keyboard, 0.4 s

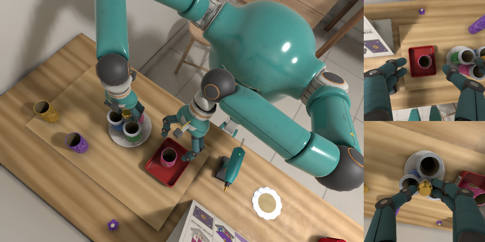R -102 665 289, 0 100 0, 95 0 -30, 31, tips 0 -24 145, 12 24 146, -12 24 146. L 55 608 175, -29 91 -29, -71 0 70, 72, tips 0 46 145, 12 -44 146, -12 -44 146. Base. Camera 812, 11 92 37, 99 -12 0

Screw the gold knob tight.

R> s2 q52 z3 thumb 0 -1 0 index 0 1 0
